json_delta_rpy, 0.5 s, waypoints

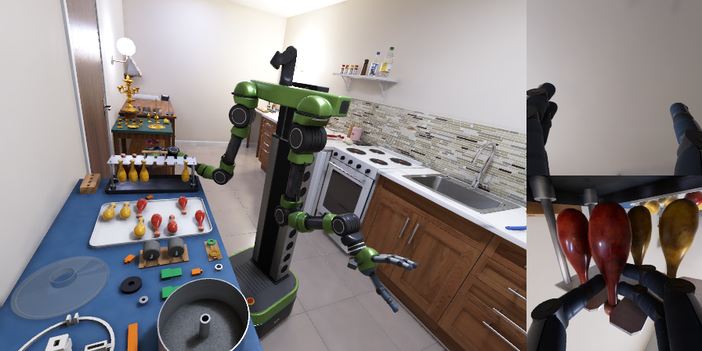R 537 -511 123, 84 55 0, -55 84 -1, 13, tips 0 -17 145, 12 16 146, -12 9 146. L 192 730 167, 22 97 8, 2 8 -100, 126, tips 0 75 145, 12 -74 147, -12 -74 147. Base. Camera 864 795 652, -65 -66 -39, -75 65 15

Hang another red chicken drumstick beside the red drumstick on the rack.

{"right": {"position": {"x": -0.1, "y": -0.1, "z": 0.2}, "grip": 0.24, "thumb": {"thumb_x": 0.0, "thumb_y": -7.3, "thumb_z": 0.0}, "index": {"index_x": 0.0, "index_y": 6.5, "index_z": 0.0}, "middle": {"middle_x": 0.0, "middle_y": 12.8, "middle_z": 0.0}}, "left": {"position": {"x": 0.0, "y": -0.1, "z": 0.1}}}
